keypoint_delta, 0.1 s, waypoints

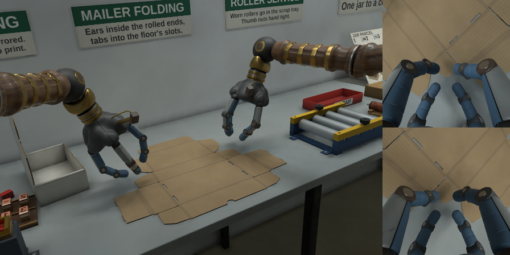R 121 413 947, -37 90 -21, -49 0 87, 43, tips 0 -31 179, 31 0 179, 0 31 179, -31 0 179. L -199 414 773, 39 90 20, 47 -1 -89, 42, tips 0 31 179, 31 0 179, 0 -31 179, -31 0 179. Base. Camera 1283, -3 38 93, 100 8 0

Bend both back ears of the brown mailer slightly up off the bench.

R497505499495499505501499498t500501500i499500500m500499500r501500500 L501503503500501498495500505t500499500i500500500m500500500r500500500 B500500500
